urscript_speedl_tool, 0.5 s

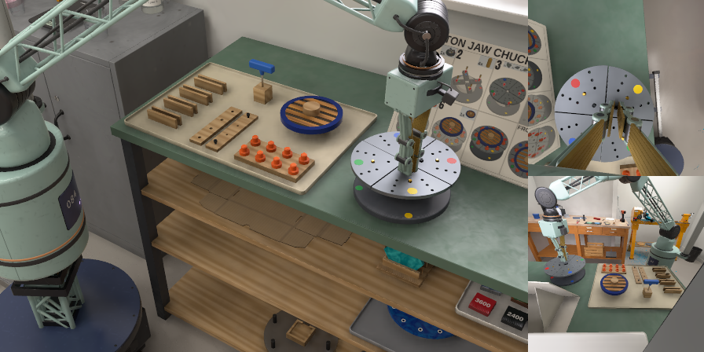R 294 906 1180, 0 100 0, -75 0 -66, 8. Base. Camera 1025, -2 62 78, 100 4 0

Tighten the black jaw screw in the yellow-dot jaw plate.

speedl(in_tool([0.000, 0.000, 0.000, 0.00, 0.00, 1.56]), a=5)
rq_move(255)
set_base([0.000, 0.000, 0.000])
